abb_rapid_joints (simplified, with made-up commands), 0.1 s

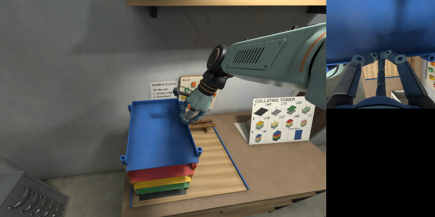R joints 3 -3 104 21 70 27, 394 64 346, 3 34 -94, 80 -57 -17, 0, tips 0 -8 146, 6 0 145, -7 7 144. Torso joints 253. Base. Head -8 40. Camera 58 199 710, 75 -10 -65, -13 -99 0
MoveAbsJ [3.2,-2.6,103.5,21.5,70.5,26.7], v10, fine, tool0;
g_MoveTo 0.0;
Set_thumb [0.0,-7.6,146.2];
Set_index [6.1,0.1,145.1];
Set_middle [-7.5,6.9,143.8];
Set_torso [252.7];
Set_base [0.0,0.0,0.0];
Set_head [-7.6,40.5];

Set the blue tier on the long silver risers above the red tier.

MoveAbsJ [3.2,-2.6,103.7,21.5,70.3,26.6], v10, fine, tool0;
Set_thumb [0.0,-4.6,144.2];
Set_index [2.1,-1.9,143.1];
Set_middle [-3.5,3.9,141.8];
Set_base [0.0,-0.1,0.0];
